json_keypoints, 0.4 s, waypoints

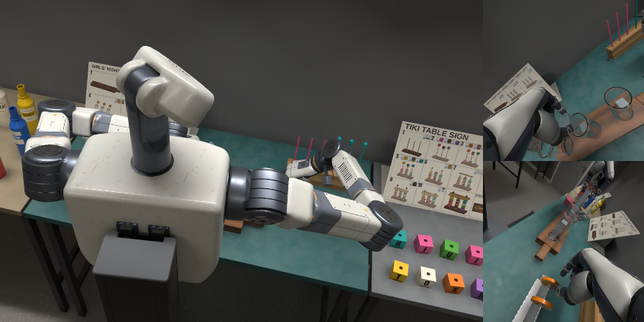R 464 -346 138, 0 0 -100, 13 99 0, 9, tips 15 30 124, 15 65 126, 7 43 74, -10 40 66, -22 39 60. L 446 -9 240, 0 0 -100, -99 15 0, 11, tips 15 -27 124, 15 -62 126, 7 -45 63, -10 -43 56, -22 -42 51. Base. Camera -561 -174 1281, 71 1 -71, 8 -99 7
{"right": {"points": [464.1, -346.0, 257.5, 462.5, -360.6, 137.5, 466.2, -331.8, 137.5], "thumb": [15.0, 29.8, 124.5], "index": [14.9, 64.6, 125.8], "middle": [6.5, 43.1, 74.4], "ring": [-9.8, 40.4, 65.9], "little": [-21.5, 39.2, 59.6]}, "left": {"points": [445.8, -9.1, 359.6, 430.0, -6.7, 239.6, 461.1, -11.4, 239.5], "thumb": [15.4, -27.1, 124.4], "index": [15.2, -62.3, 125.7], "middle": [6.8, -44.8, 62.9], "ring": [-10.3, -42.6, 56.1], "little": [-22.0, -41.8, 50.6]}, "base": [0.0, 0.0, 0.000]}

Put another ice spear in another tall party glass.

{"right": {"points": [464.0, -345.9, 257.4, 462.3, -360.6, 137.4, 466.1, -331.5, 137.4], "thumb": [15.0, 29.1, 124.8], "index": [14.7, 64.6, 125.8], "middle": [6.5, 43.2, 74.6], "ring": [-9.8, 40.4, 66.0], "little": [-21.3, 39.2, 59.7]}, "left": {"points": [441.1, -8.0, 312.4, 431.1, -6.7, 192.4, 450.9, -9.7, 192.4], "thumb": [16.9, -37.2, 122.3], "index": [16.8, -53.1, 122.9], "middle": [6.7, -44.3, 63.3], "ring": [-10.6, -42.4, 56.0], "little": [-21.4, -41.3, 50.8]}}
